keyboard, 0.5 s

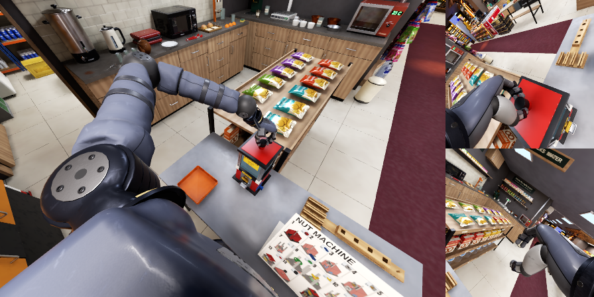R 547 264 -1, 15 82 55, 22 -57 79, 37, tips 15 20 124, 23 73 125, 6 73 126, -10 40 66, -21 39 60. L 175 494 418, -1 100 0, -96 -1 -27, 22, tips 16 -29 124, 24 -65 124, 6 -66 125, -10 -40 63, -21 -40 56. Base. Head 40 52. Camera 824, 0 79 61, 100 0 0

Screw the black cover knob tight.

L> d1 w1 e31 x14 thumb -1 5 3 index 1 -3 2 middle 0 -3 1 ring 0 -1 -4 little -1 -1 -3
